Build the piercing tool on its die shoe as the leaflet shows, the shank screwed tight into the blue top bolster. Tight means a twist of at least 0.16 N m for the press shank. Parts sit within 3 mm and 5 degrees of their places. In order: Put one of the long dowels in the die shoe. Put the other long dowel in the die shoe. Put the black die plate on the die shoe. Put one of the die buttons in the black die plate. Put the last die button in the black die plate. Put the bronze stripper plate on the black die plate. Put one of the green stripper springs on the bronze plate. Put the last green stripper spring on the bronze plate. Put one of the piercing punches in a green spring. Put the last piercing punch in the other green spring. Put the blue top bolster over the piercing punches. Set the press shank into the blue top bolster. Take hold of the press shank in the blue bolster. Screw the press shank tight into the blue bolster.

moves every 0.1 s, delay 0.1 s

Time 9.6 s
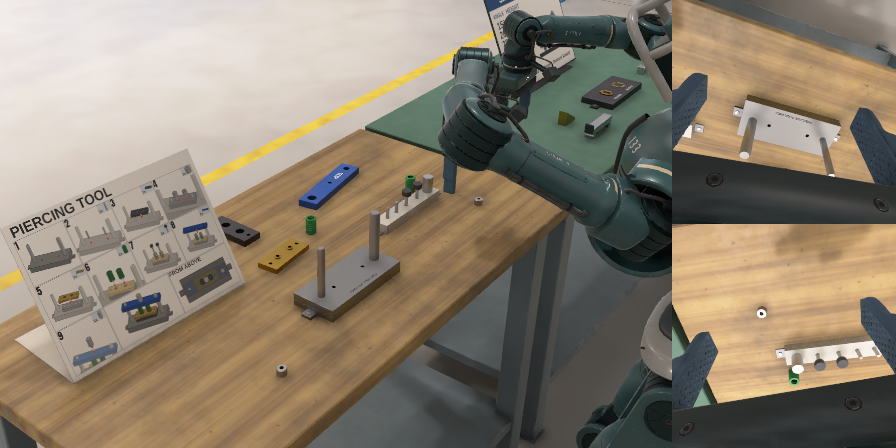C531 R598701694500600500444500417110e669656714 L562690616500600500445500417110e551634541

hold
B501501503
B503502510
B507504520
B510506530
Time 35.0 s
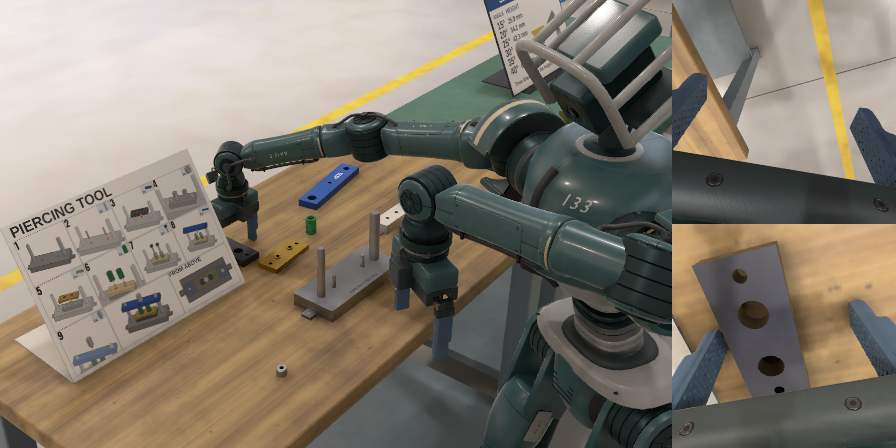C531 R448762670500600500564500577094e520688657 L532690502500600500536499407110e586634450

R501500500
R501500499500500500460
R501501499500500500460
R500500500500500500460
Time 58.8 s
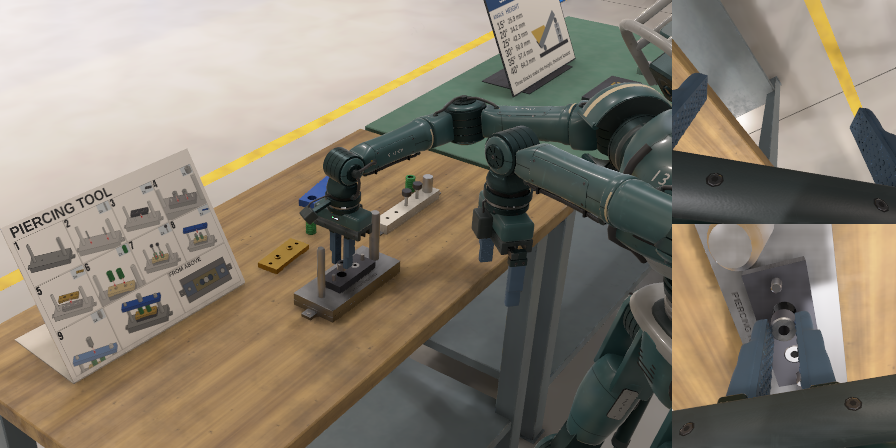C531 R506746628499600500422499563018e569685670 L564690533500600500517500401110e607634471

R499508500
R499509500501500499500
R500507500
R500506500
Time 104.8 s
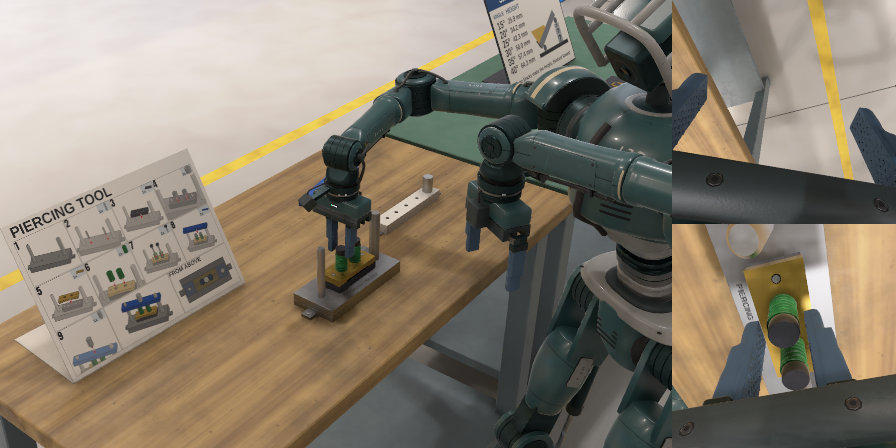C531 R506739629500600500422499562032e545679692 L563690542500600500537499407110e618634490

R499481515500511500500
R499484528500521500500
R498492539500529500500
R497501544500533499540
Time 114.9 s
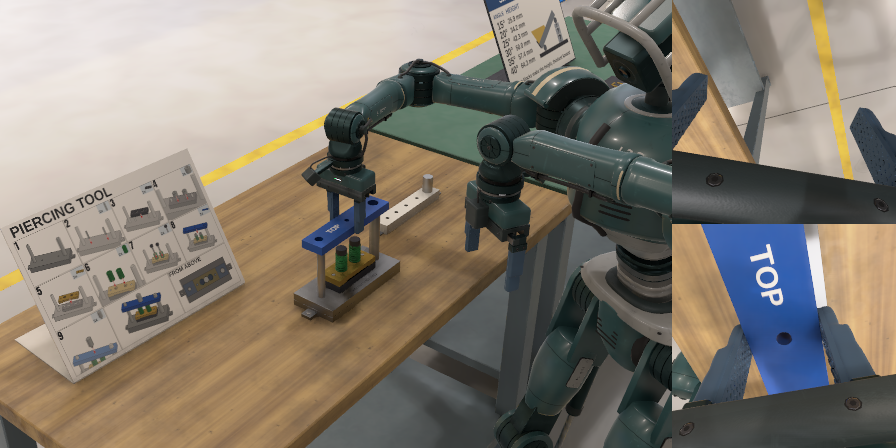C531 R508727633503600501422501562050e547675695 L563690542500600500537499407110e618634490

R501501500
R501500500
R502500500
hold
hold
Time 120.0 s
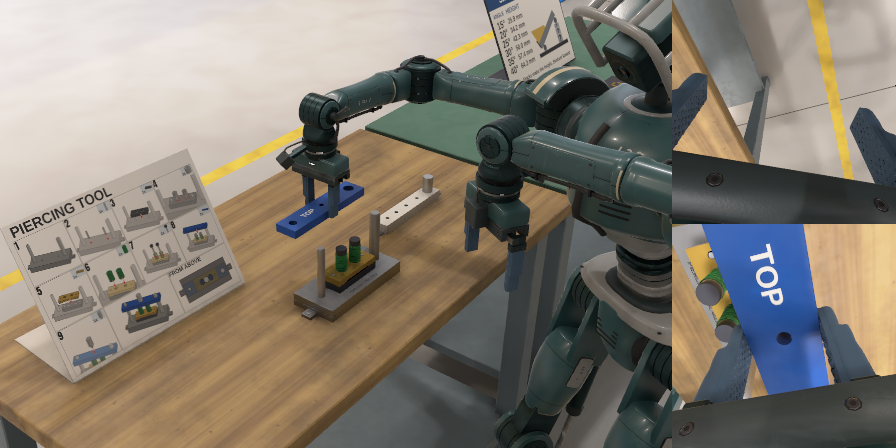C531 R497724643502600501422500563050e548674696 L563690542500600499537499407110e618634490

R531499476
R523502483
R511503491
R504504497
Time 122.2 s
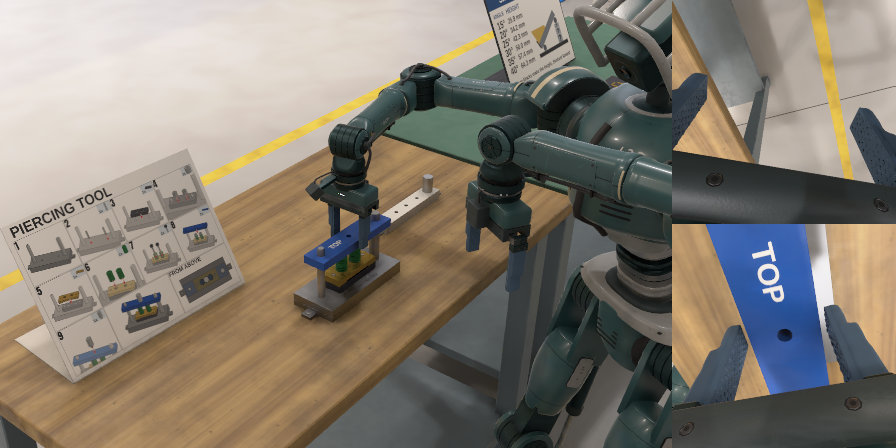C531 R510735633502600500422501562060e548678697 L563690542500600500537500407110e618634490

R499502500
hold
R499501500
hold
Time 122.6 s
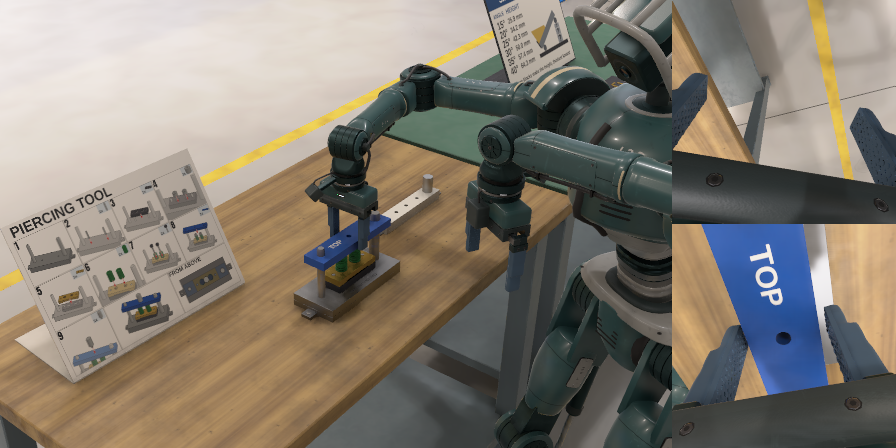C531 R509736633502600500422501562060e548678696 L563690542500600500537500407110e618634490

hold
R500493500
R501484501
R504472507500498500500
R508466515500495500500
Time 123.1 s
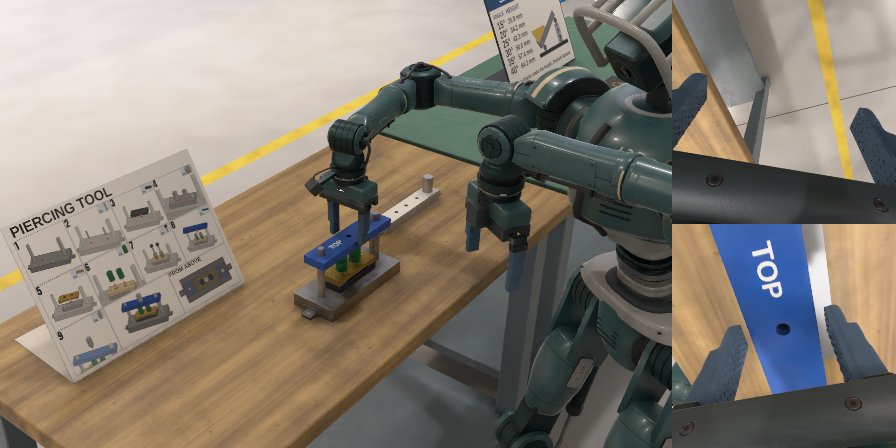C531 R510732633502600500422501562060e548677697 L563690542500600500537500407110e618634490

R515475529500491500500
R521491541500487500479
R525502548500485500500
R525507548501484500500
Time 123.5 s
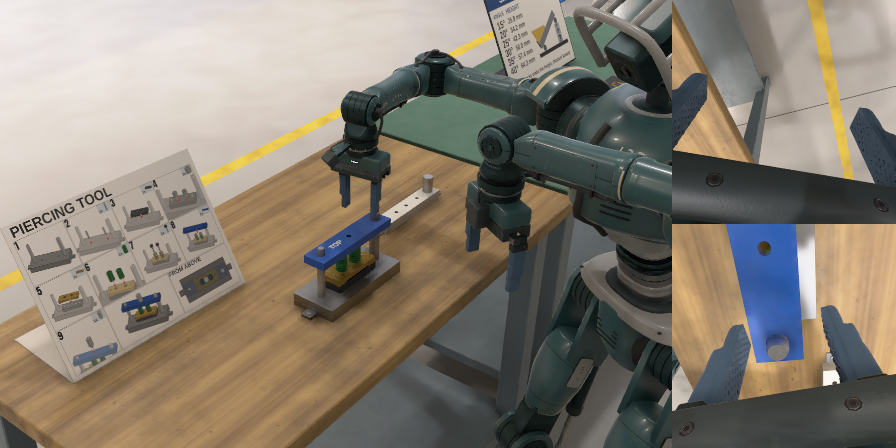C531 R517723647501600500413501550051e556674707 L563690542500600500537500407110e618634490

R525508548501484500500
R525508547500485500500
R525508548500485500500
R525508548500485499500
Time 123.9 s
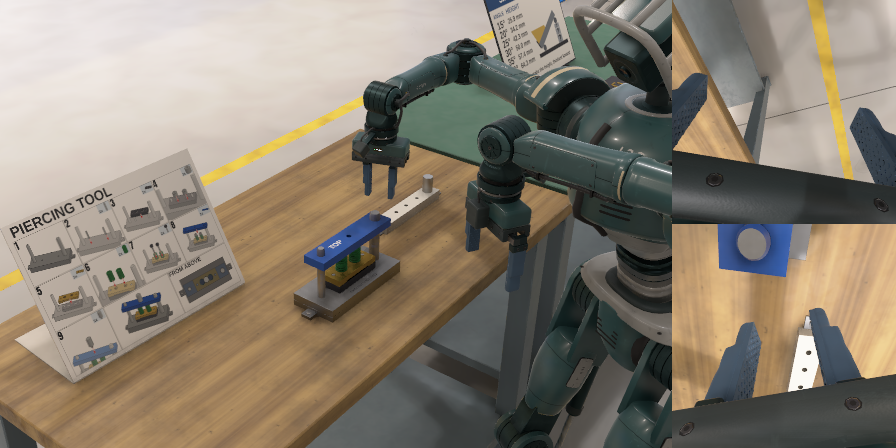C531 R528727667500600501404500529039e574673721 L563690542500600500537500407110e618634490

R525507548500485499500
R525507548500485500500e552495515
R525508548500484500500e552498511
R525508547500484500500
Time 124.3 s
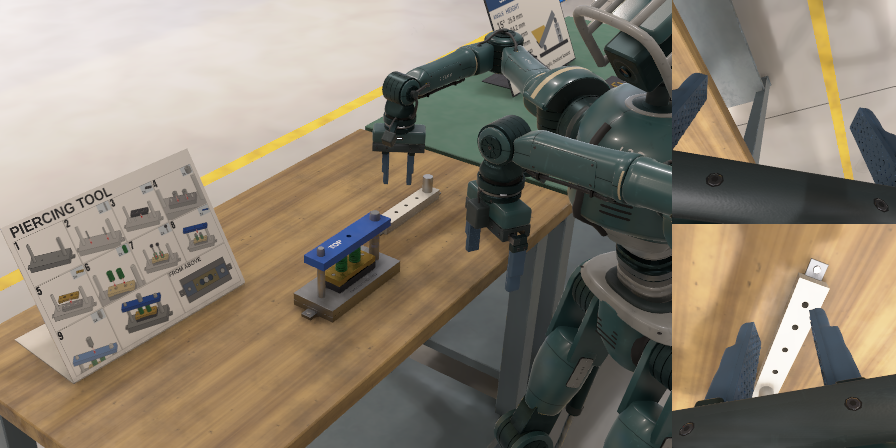C531 R538730687500600501400500507039e596670729 L563690542500600500537500407110e618634490

R525508548500484500500
R525507548501485500500
R526507548501485500500
R525508547500484500500e538497495
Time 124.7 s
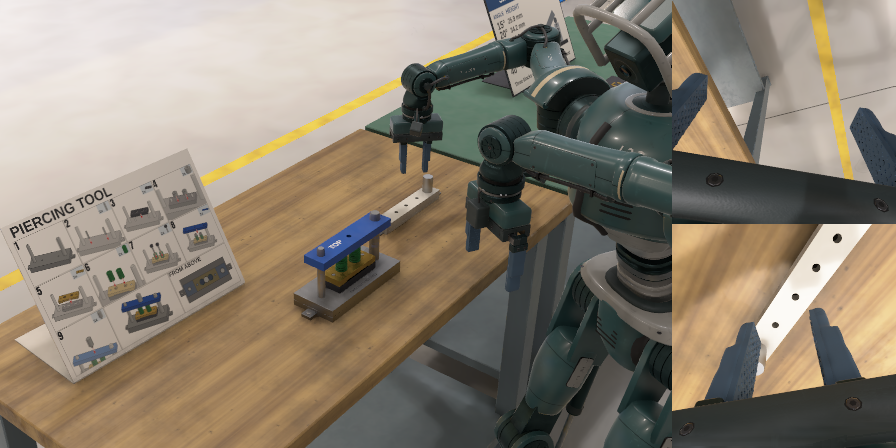C531 R549733707500600501401500484039e617668731 L563690542500600500537500407110e618633490

R523511544500485500500e532501495
R520514538500487500500e524502495
R513516524500492500500
R506516511
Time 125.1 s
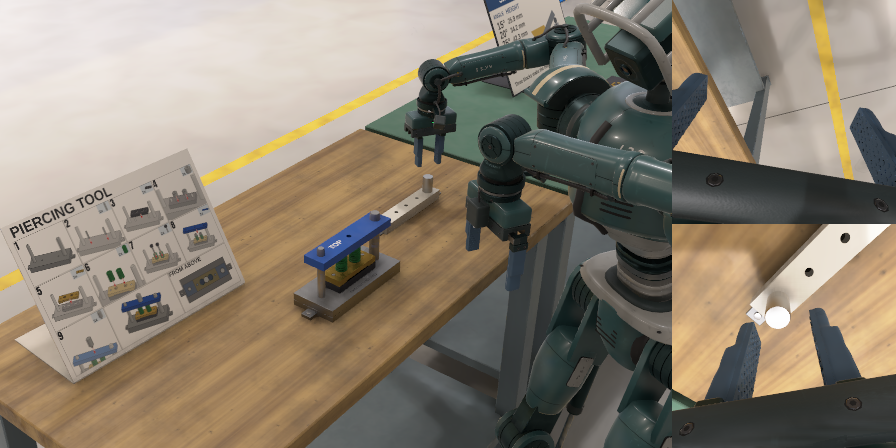C531 R559738724500600500406500465039e631667729 L563690542500600500537499407110e618633490

R500509502501499500500
hold
R500500500
hold
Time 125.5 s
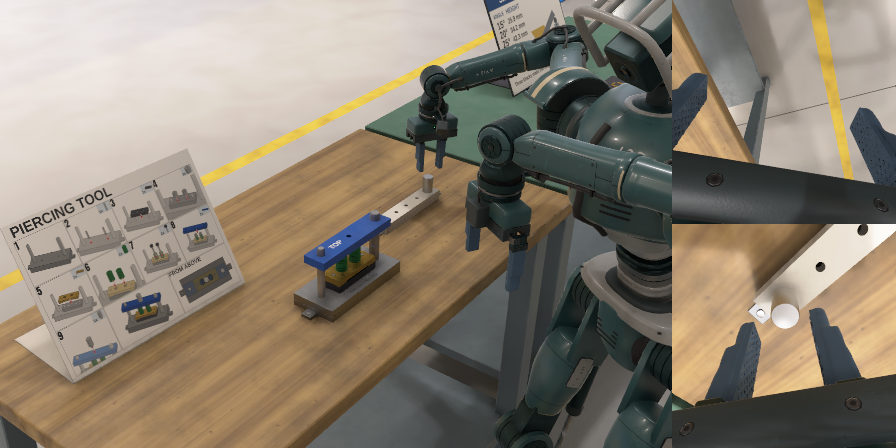C531 R559741725500600501407500463039e632667728 L563690542500600500537500407110e618634490

R500501500
R499505500
R499512500
R499520501
R499526501e492507502
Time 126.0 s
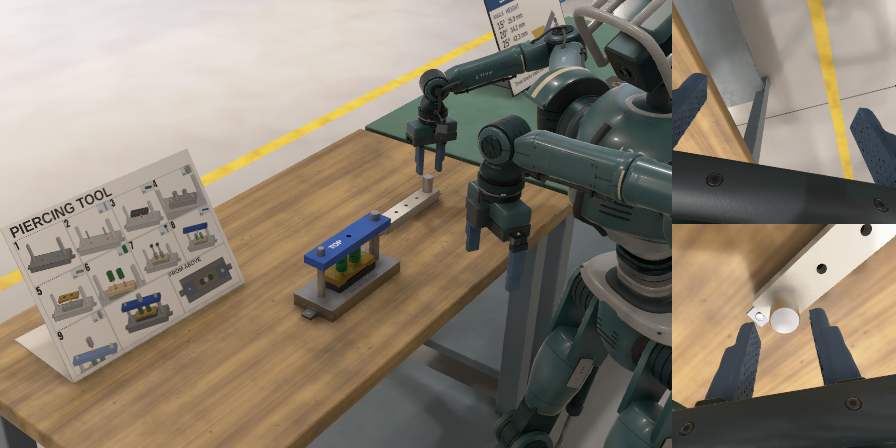C531 R559745725500600500407500464039e631668729 L563690542500600500537500407110e618634490

R499522500
R500513499500500500461
R500505500
R500502500
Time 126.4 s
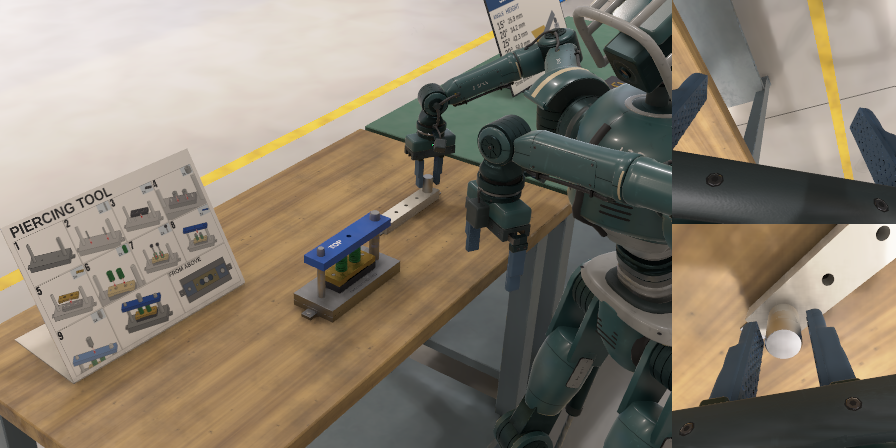C531 R559753726500600500407500464030e628669729 L563690542500600500537500407110e618634490

hold
R500499500
R500493500
R499484498
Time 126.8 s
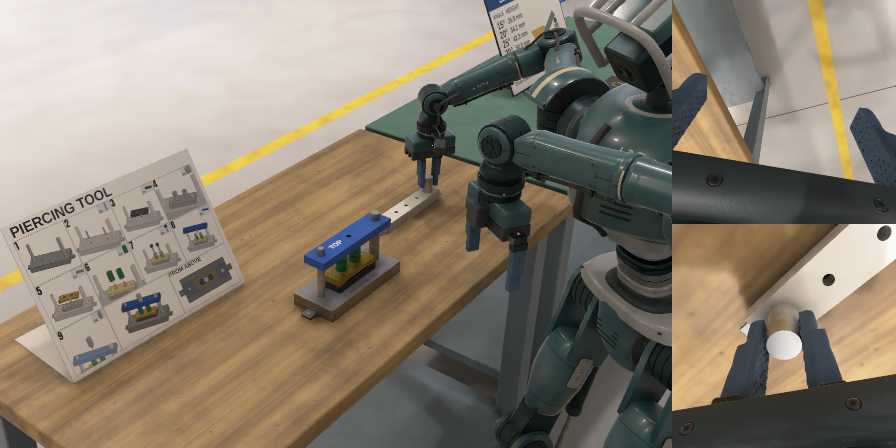C531 R559752726500600500407500464024e628669729 L563690542500600500537499407110e618634490

R495473489500495500500
R489466478500490500500
R482471466500484500500e485501503
R477478456500479500500e475505505
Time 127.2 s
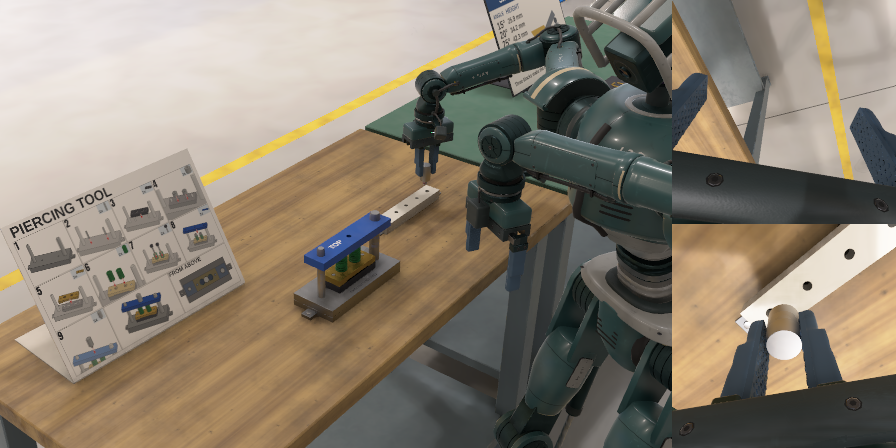C531 R556741720500600501411500455024e628667729 L563690542500600500537499407110e618634490

R474482452500477500500e464504504
R474483452500477500500e460503503
R475483451499477500500e456506500
R474482451499477501500e455506498
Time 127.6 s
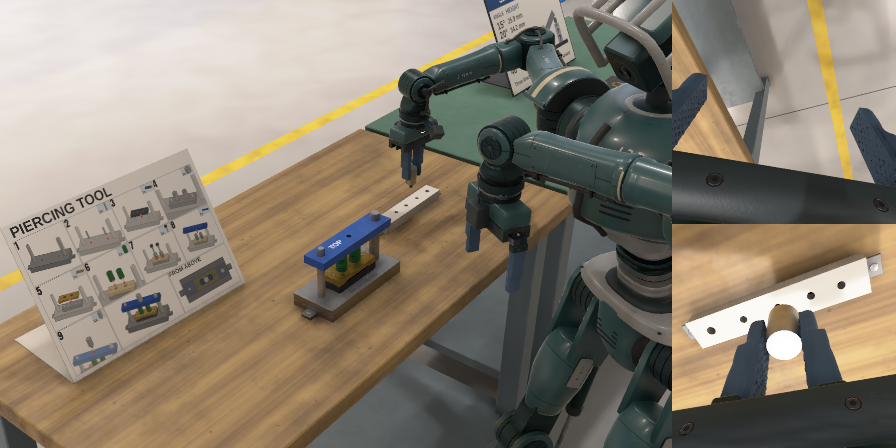C531 R545733700500600501431500428024e615669731 L563690542500600500537499407110e618634490

R475483451500476500500
R475482452500477500500
R475482451500477500500
R475483451500477500500
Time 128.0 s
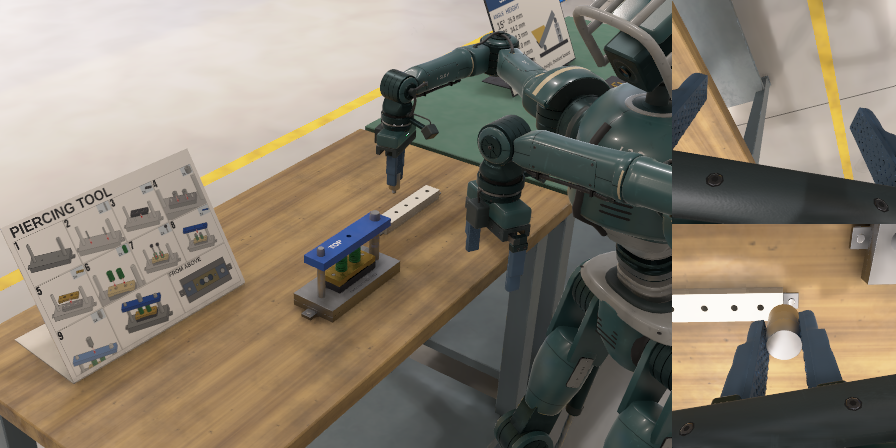C531 R534726679500600500459500409024e594671729 L563690542500600500537499407110e618634490

R475483452500477501500
R475482452499477501500
R475482452499477500500
R475483451500477500500
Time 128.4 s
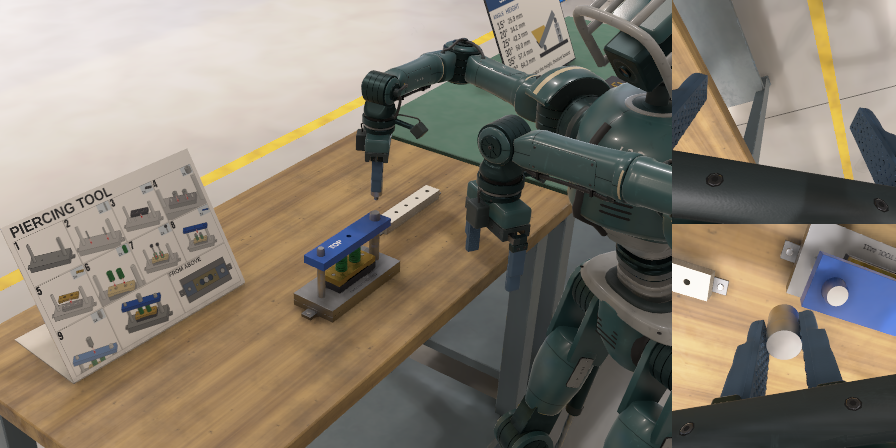C531 R523719659499600500492500400024e572672720 L563690542500600499537499407110e618634490

R475483451500477500500e458495461
R476486453500477501500e463494461
R479501460500480501500e472499467
R483518467500484501500e480504473
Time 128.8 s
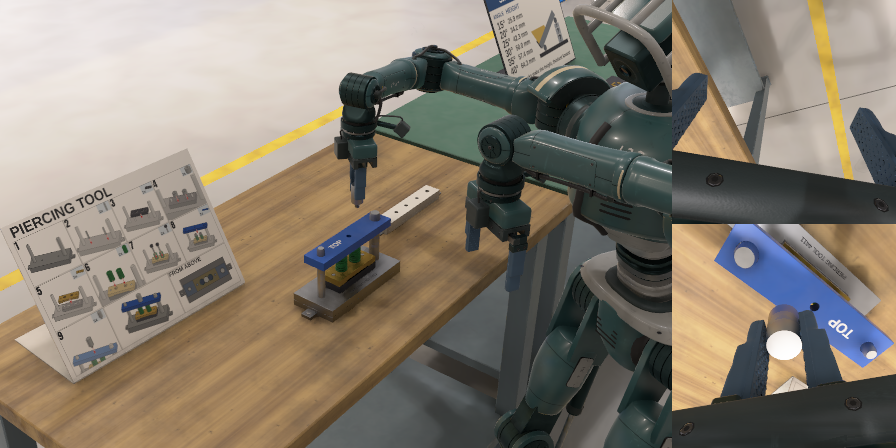C531 R513713639500600500526500403024e553671704 L563690542500600499537499407110e618633490

R490524481499491500500
R496520494
R499511501
hold
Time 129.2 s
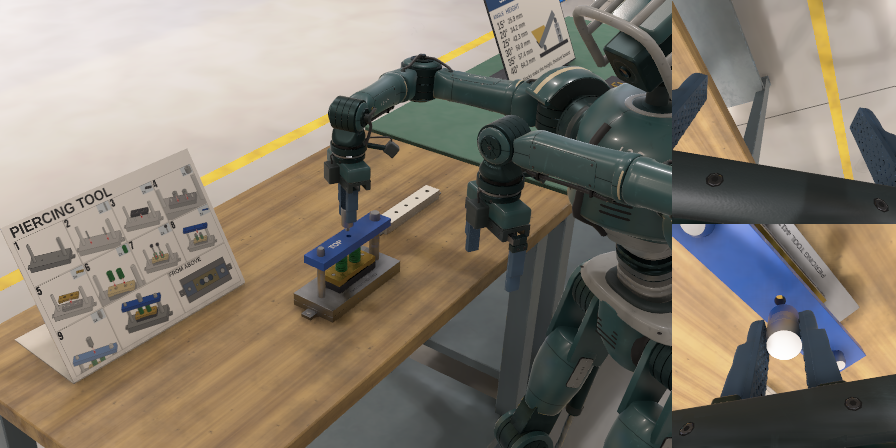C531 R509722632500600499537499407024e548673696 L563690542500600500537499407110e618634490

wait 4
R501499500
hold
hold
R500499500
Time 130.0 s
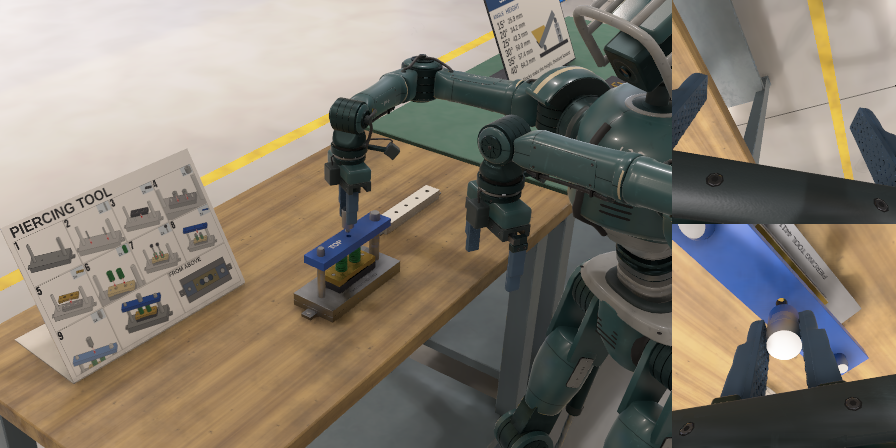C531 R509722632500600499536499407024e548673697 L563690542500600500537499407110e618634490

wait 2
R501503501
R502508502
R502509502
R500507500
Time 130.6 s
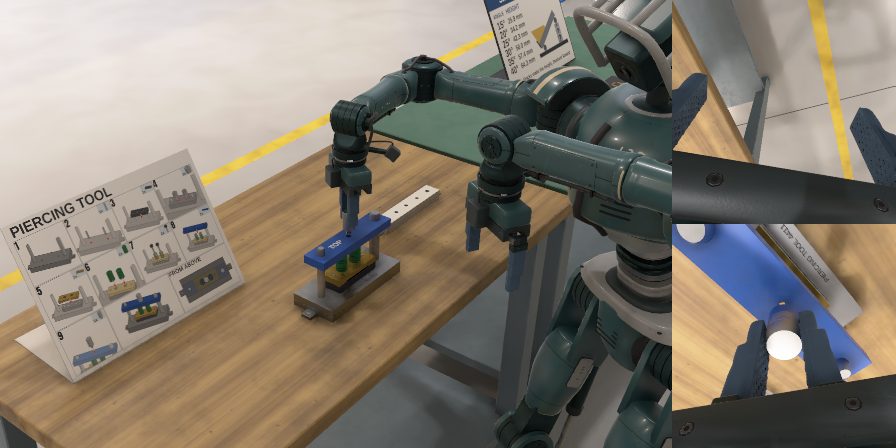C531 R510724633500600499536499407024e548674697 L563690542500600500537500407110e618634490

R500506500
R500505500
R500503500
hold
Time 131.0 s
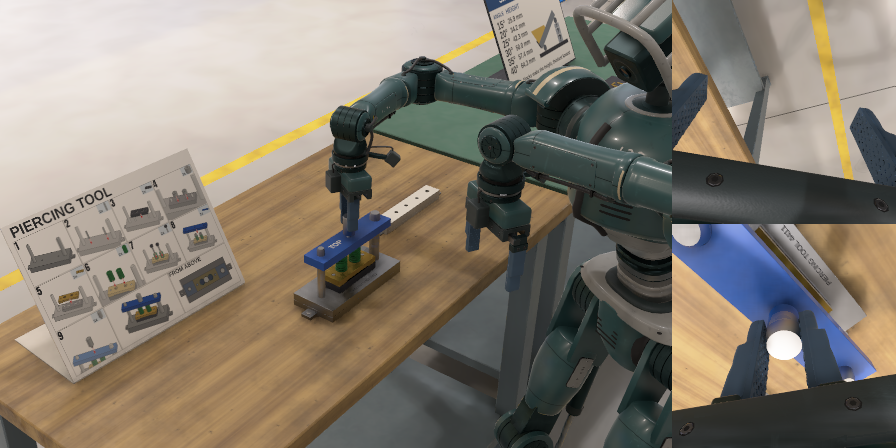C531 R510726633500600499536499407024e548675697 L563690542500600500537500407110e618634490

hold
R500501500499515500500
R500501500499531500500
R500501500500545499500
R500501500500554499500
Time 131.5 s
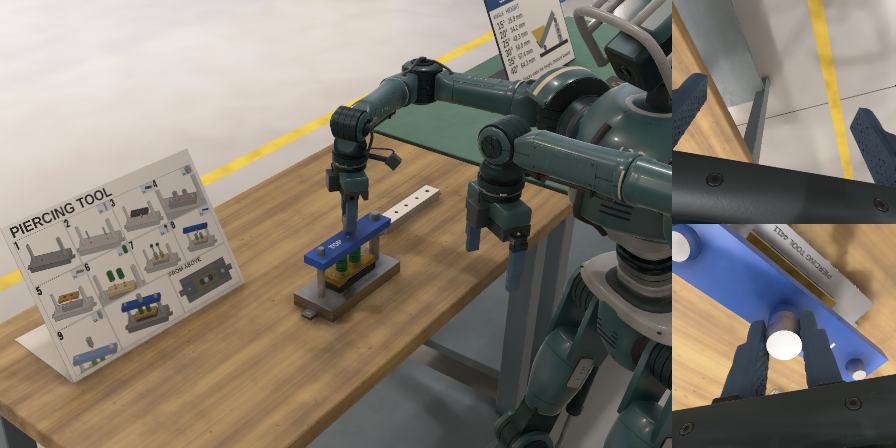C531 R510726633500600499515499401024e548675697 L563690542500600500537500407110e618634490

R500501500500559500500
R500501500500560500500
R500501500500559499500e500499500
R500501500499560499500
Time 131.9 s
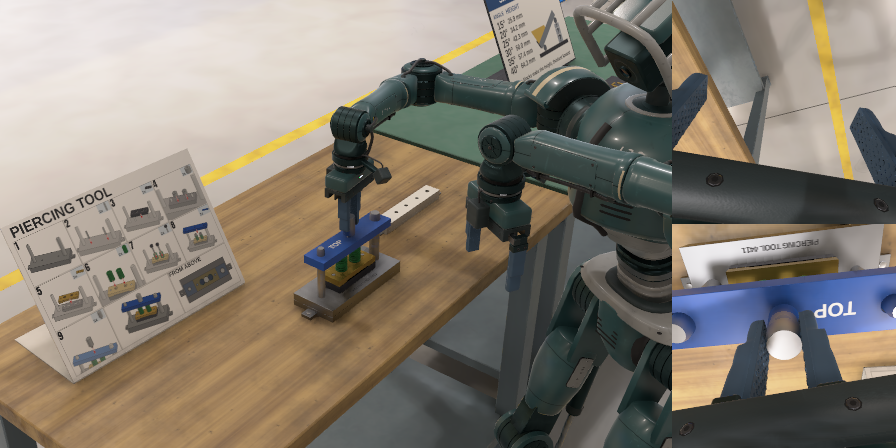C531 R510726633500600500438500421024e548676697 L563690542500600500537500407110e618634490

R500501500500560499500
R500501500500560499500
R500501500500559500500
R500501500500560500500e501498502
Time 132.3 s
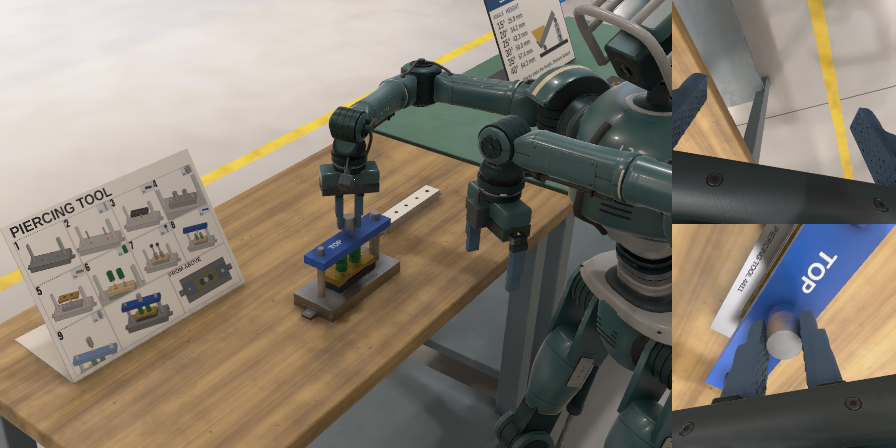C531 R509727633500600500400501496024e548676697 L563690542500600500537499407110e618633490

R500501500500560499500
R500501500499560499500
R501501500499560499500
R501501500500559499500
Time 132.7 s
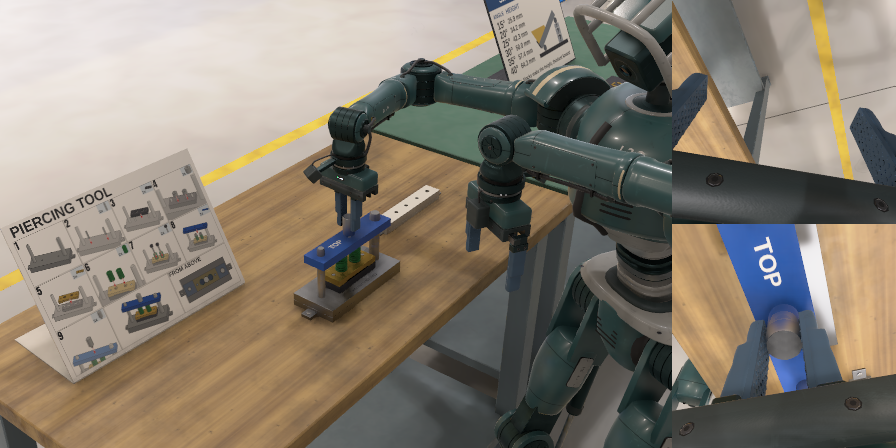C531 R509727633501600500433501574024e548676697 L563690542500600500537500407110e618633490

R501501500500560499500
R501501500500560499500e501498502
R500501500499560499500
R500501500499559499500
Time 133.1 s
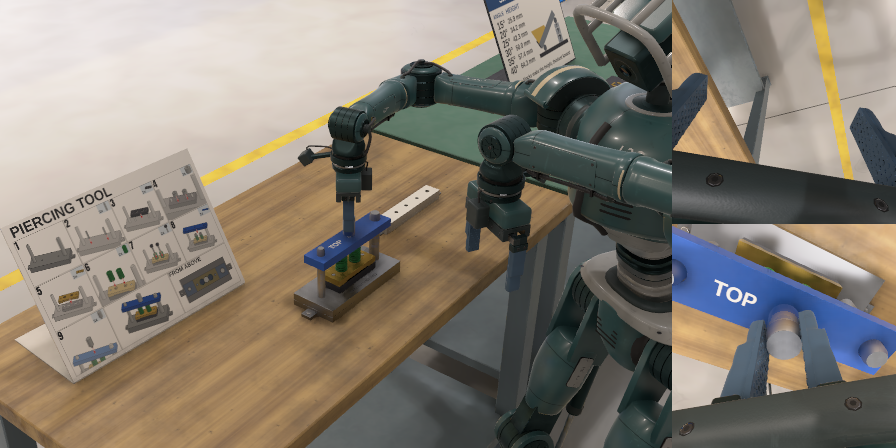C531 R509727633501600500514500599024e548676697 L563690542500600500537500407110e618633490

R501501500500560499500
R501501500500560499500
R500501500500560499500
R500501500499558499500
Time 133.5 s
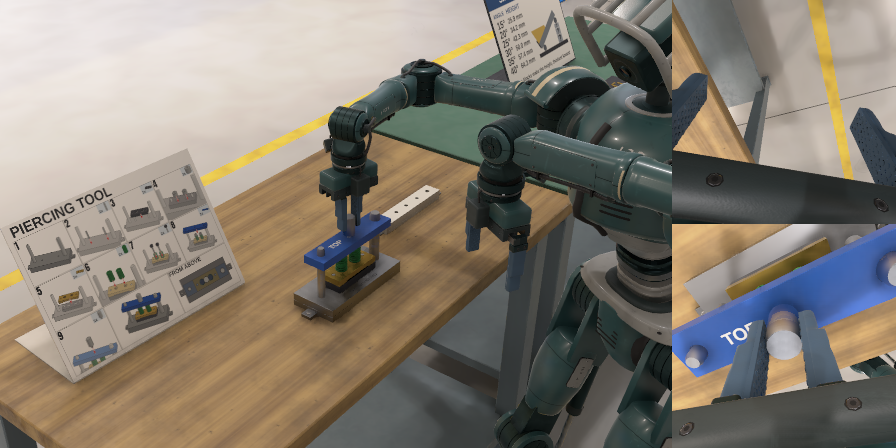C531 R509727633501600499585500553024e548676697 L563690542500600500537500407110e618634490

R500501500500550500500e501497502
R500501500500539500500
R500501500499522500500
R500501500499508500500
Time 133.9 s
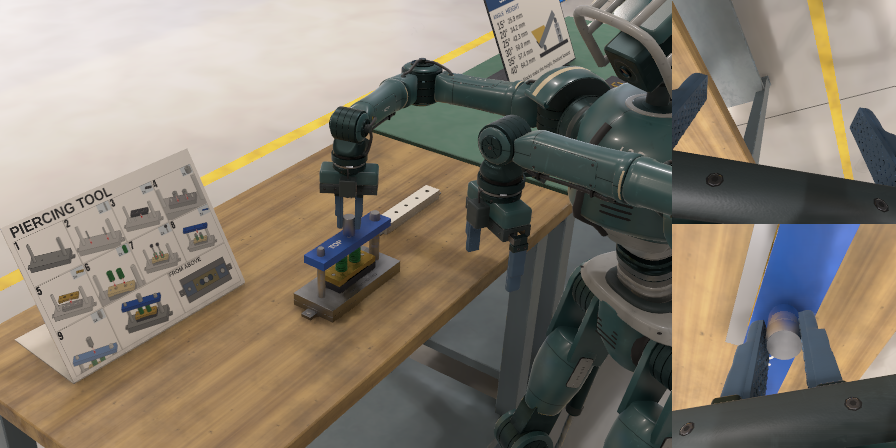C531 R510727633500600499599499484024e548676697 L563690542500600500537500407110e618634490

hold
hold
R500501500499500500510
R500501500499500500508
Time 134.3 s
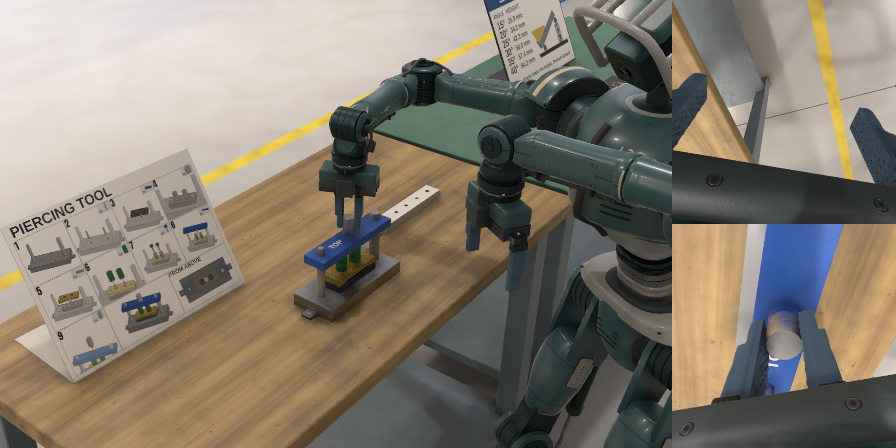C531 R510727633500600499597499476024e548676697 L563690542500600500537500407110e618634490

hold
R500500499500499500500
R500500499500497500500
R500500500500485500500
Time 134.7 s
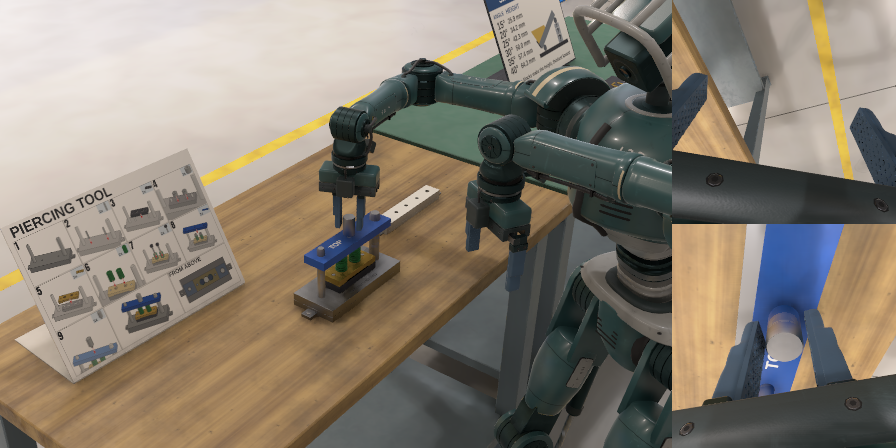C531 R510727633501600498597499476032e548676697 L563690542500600500537499407110e618634490

R500500500500470500500
R500500500500456500500
R500500500500446501500
R500500500500441501500
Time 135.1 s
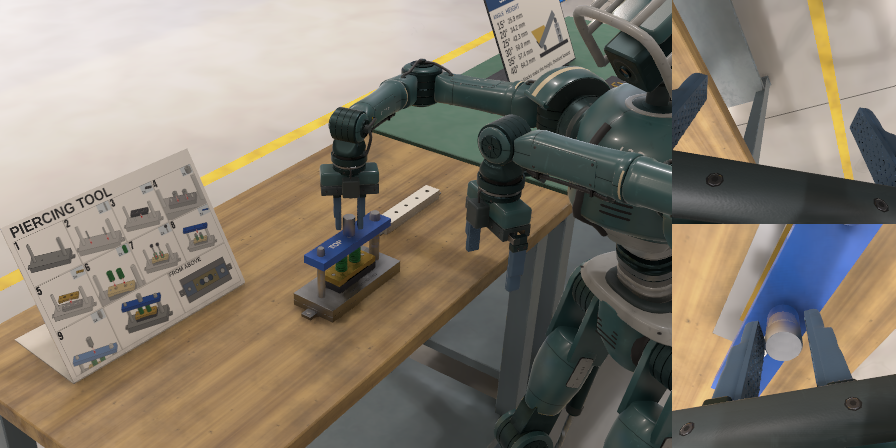C531 R510727633501600499599499516032e548676697 L563690542500600500537499407110e618634490

R500500500500440501500
R500500500499439500500
R500500500499439500500e500498500
R500500500500440501500
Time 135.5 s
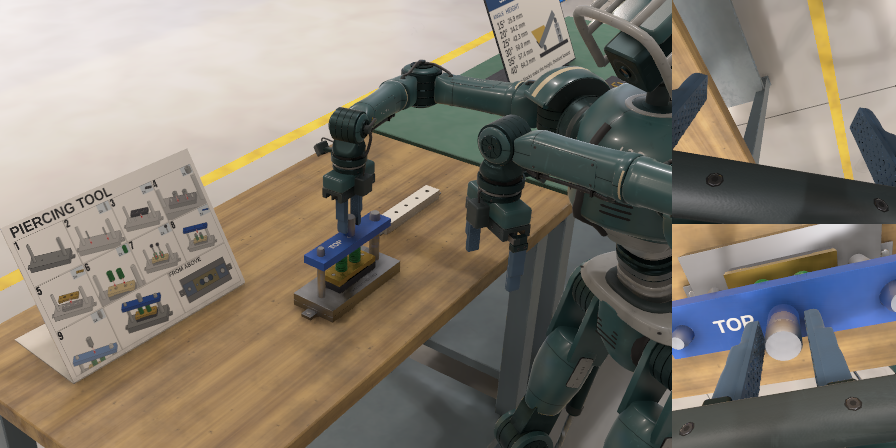C531 R510727633501600499552500586032e548677697 L563690542500600500537500407110e618634490

R500500500500440501500
R500500500500440501500
R499500500499440501500
R500500500500440501500e499497499
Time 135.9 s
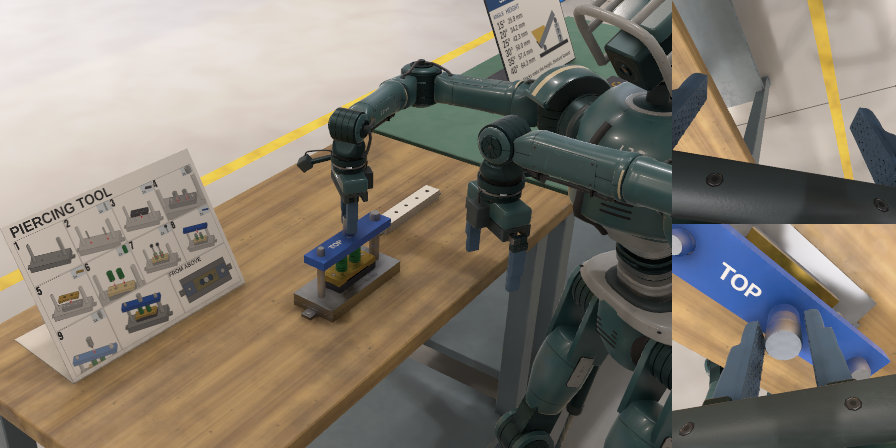C531 R510727633501600500467501594032e548676697 L563690542500600500537499407110e618633490

R500500500500440501500
R500499500500440500500
R500500501500440500500
R500501500500440500500
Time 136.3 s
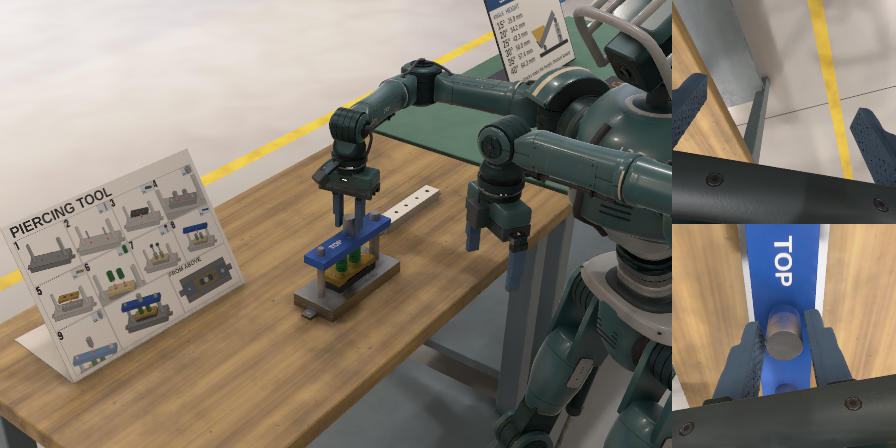C531 R510727633501600500406501535032e548676697 L563690542500600500537500407110e618634490

R500500500499439501500
R500500500499439501500e500497500
R500500500500440501500
R500500500500440500500
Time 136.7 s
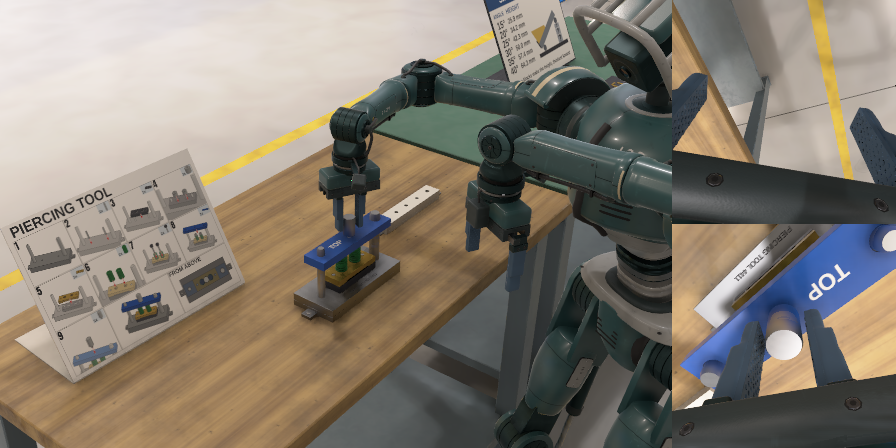C531 R510727633500600499413500450032e548676697 L563690542500600500537500407110e618634490

R500500500500440500500
R500500500500440501500
R500500500500440501500
R500500500500439501500e499497499
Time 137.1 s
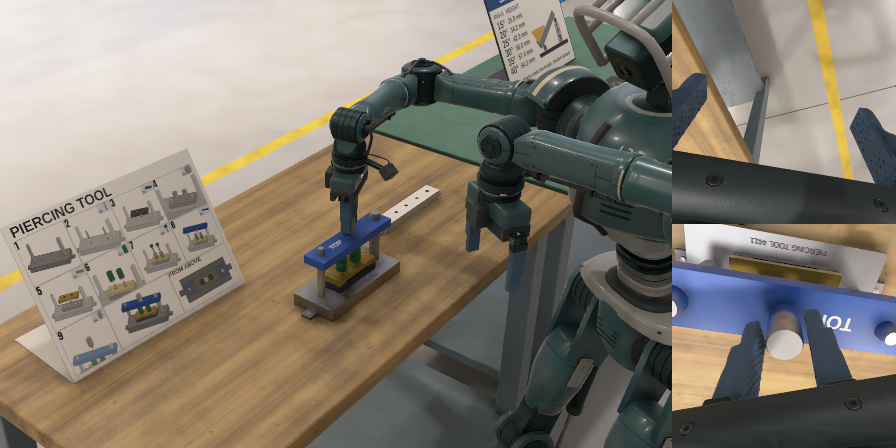C531 R510727633500600499483499402032e548676697 L563690542500600500537499407110e618633490

R500500500500441500500
R500500500500450500500
R500500500500461500468
R500500500500478500500
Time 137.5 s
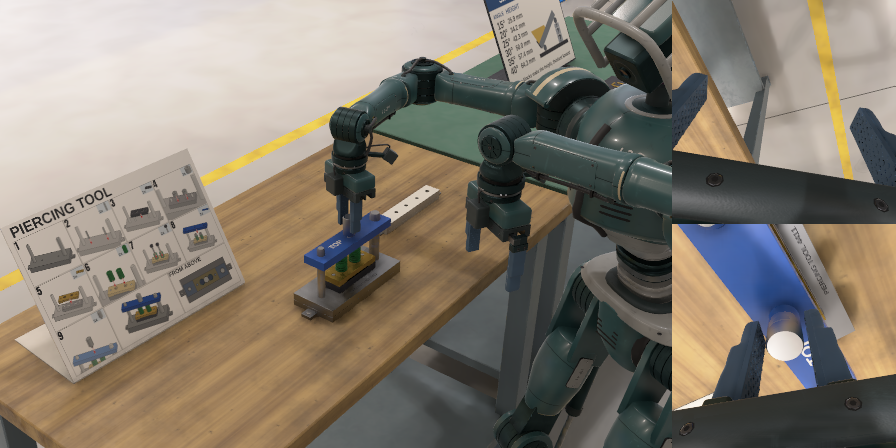C531 R510727633500600499561499421032e548675697 L563690542500600500537500407110e618634490

R500500500500492500500
hold
hold
hold
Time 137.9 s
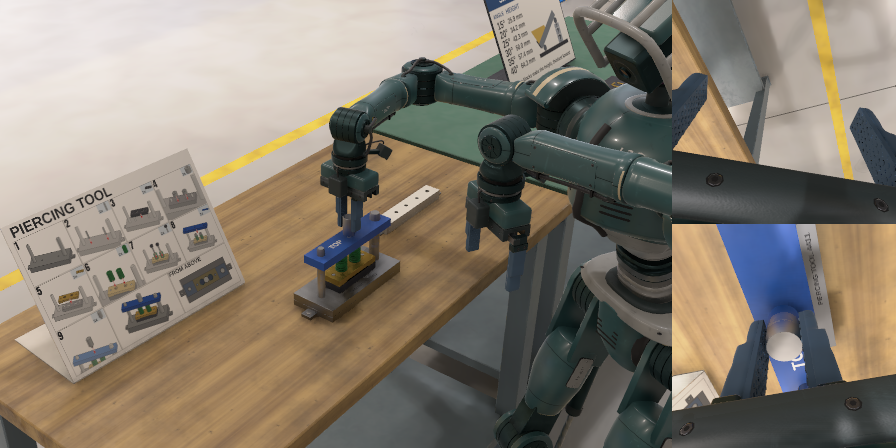C531 R510727633500600499575499434024e548675697 L563690542500600500537500407110e618634490

R500500500500515500500
R500500500500531500500
R500500500500545500500
R500500500500554500500
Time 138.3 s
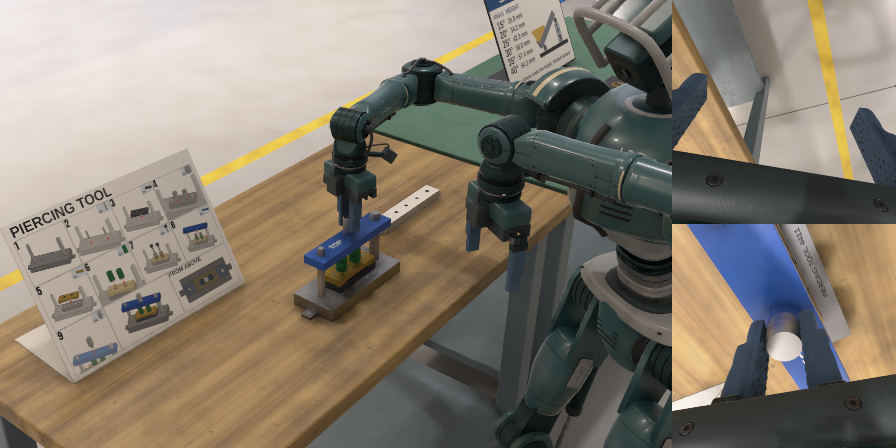C531 R510727633500600499553499415024e548675697 L563690542500600500537499407110e618634490

R500500500500559499500e500498500
R500500500500561499500
R500500500500561499500
R500500500500560499500
